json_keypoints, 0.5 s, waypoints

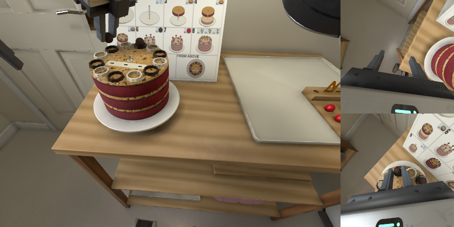R 491 208 212, 25 40 -88, 85 -53 0, 22. L 372 421 182, 25 7 -97, 26 -97 0, 68. Base. Camera 118 9 355, 66 8 -74, 11 -99 0
{"right": {"points": [460.5, 160.3, 318.1, 472.8, 219.5, 212.4, 508.7, 197.1, 212.5]}, "left": {"points": [342.2, 412.6, 298.3, 383.8, 378.2, 182.4, 360.7, 463.6, 182.5]}, "base": [0.0, 0.0, 0.000]}

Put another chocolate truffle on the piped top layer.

{"right": {"points": [461.5, 160.0, 297.1, 470.4, 221.4, 191.3, 513.1, 194.7, 191.5]}, "left": {"points": [342.0, 412.6, 298.3, 383.5, 378.2, 182.3, 360.5, 463.6, 182.4]}}
